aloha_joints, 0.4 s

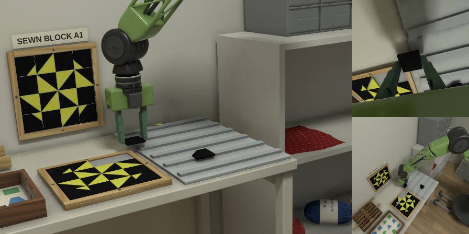R joints -1 52 84 0 44 36, 984 22 34, 0 0 -100, -57 -82 0, 49. Torso joints 607. Base. Camera 241 1071 442, 49 -83 -27, -87 -49 -5
[-0.024, 0.908, 1.468, -0.001, 0.767, 0.627, 0.47, 0.607, 0.000, 0.000, 0.000]

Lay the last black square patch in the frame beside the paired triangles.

[-0.117, 0.926, 1.419, 0.008, 0.792, 0.699, 0.43, 0.607, 0.000, 0.000, 0.000]
